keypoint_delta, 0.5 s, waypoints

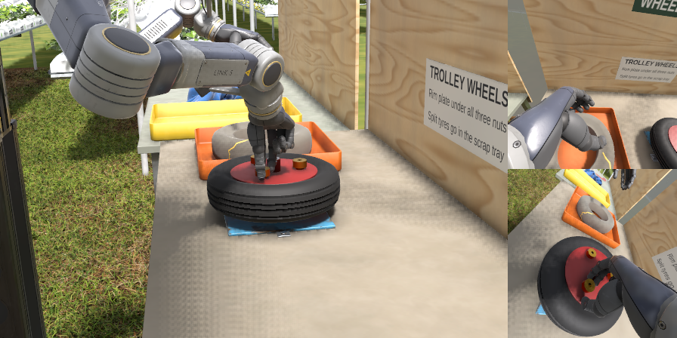R 7 347 1144, 0 100 -1, 19 1 98, 33, tips 16 21 124, 24 72 125, 5 66 123, -10 40 66, -21 39 59. L -1 215 1571, 30 73 -61, -93 6 -37, 65, tips 15 -7 124, 21 -87 125, 4 -87 126, -13 -87 122, -28 -89 109. Base. Camera 457, -1 29 96, 100 3 0

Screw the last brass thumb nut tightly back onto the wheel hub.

R497502504554500519445499486t500500500m502508502r500500500l500500498 L500500501503500501495501498t500500500i500499500m500499500r500500500 B500500500
